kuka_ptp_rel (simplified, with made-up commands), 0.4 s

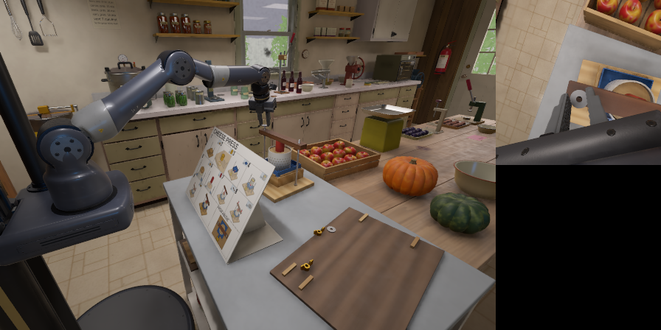R joints -9 67 24 9 71 151, 771 150 247, 26 20 -95, 60 -80 0, 25. Torso joints 577. Base. Camera 201 -735 541, 43 79 -43, 88 -48 -1

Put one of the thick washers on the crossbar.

PTP_REL {A1 -0.08, A2 0.85, A3 -0.23, A4 0.01, A5 -0.63, A6 -0.02}
GRIP(21.2)
